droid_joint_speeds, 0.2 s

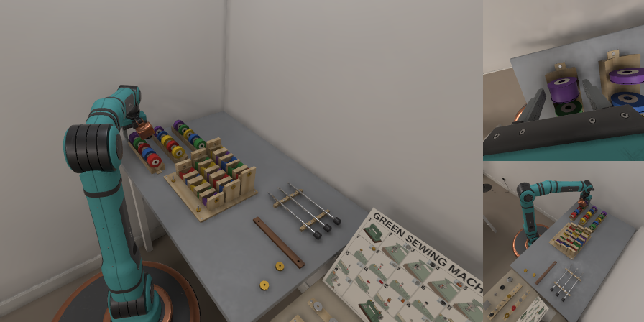R joints -85 2 103 4 67 151, 100 638 54, -5 13 -99, 92 39 0, 72. Camera 246 -585 811, 24 76 -61, 96 -26 6

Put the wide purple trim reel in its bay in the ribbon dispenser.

[0.00, 0.00, 0.00, 0.00, 0.00, 0.00, 0.35]
